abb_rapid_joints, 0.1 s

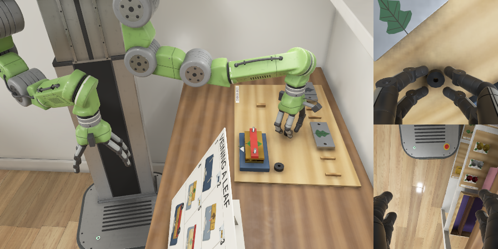R joints -45 -41 89 66 118 151 72, 316 38 92, 0 0 -100, 0 100 0, 126, tips 18 -74 147, 18 74 147, -18 74 147, -18 -74 147. L joints 74 -2 68 35 45 -126 100, 214 647 34, 0 -1 -100, 63 -78 0, 22, tips 18 19 147, 18 -19 146, -18 -19 147, -18 20 146. Torso joints 641. Base. Camera 1057 242 755, -79 6 -61, 12 99 -7
T_ROB_R: MoveAbsJ [-44.9,-41.0,88.6,66.2,117.6,150.8,72.4], vmax, fine, tool0;
T_ROB_R: g_MoveTo 126.1;
T_ROB_R: Set_thumb [18.4,-73.8,146.7];
T_ROB_R: Set_index [18.4,73.6,146.7];
T_ROB_R: Set_middle [-18.4,73.6,146.7];
T_ROB_R: Set_ring [-18.4,-73.6,146.7];
T_ROB_L: MoveAbsJ [73.5,-2.0,68.0,35.1,44.9,-126.4,100.2], vmax, fine, tool0;
T_ROB_L: g_MoveTo 22.5;
T_ROB_L: Set_thumb [18.4,19.4,146.6];
T_ROB_L: Set_index [18.4,-19.1,146.4];
T_ROB_L: Set_middle [-18.4,-19.0,146.6];
T_ROB_L: Set_ring [-18.4,19.6,146.2];
Set_torso [640.8];
Set_base [0.0,0.0,0.0];

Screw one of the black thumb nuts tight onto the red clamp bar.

T_ROB_L: MoveAbsJ [73.5,-2.1,66.7,35.6,43.8,-124.7,99.2], vmax, fine, tool0;
T_ROB_L: g_MoveTo 22.6;
T_ROB_L: Set_thumb [18.4,19.3,146.5];
T_ROB_L: Set_index [18.4,-19.4,146.5];
T_ROB_L: Set_middle [-18.4,-19.3,146.7];
T_ROB_L: Set_ring [-18.4,18.8,145.8];
Set_base [-0.1,0.1,0.0];
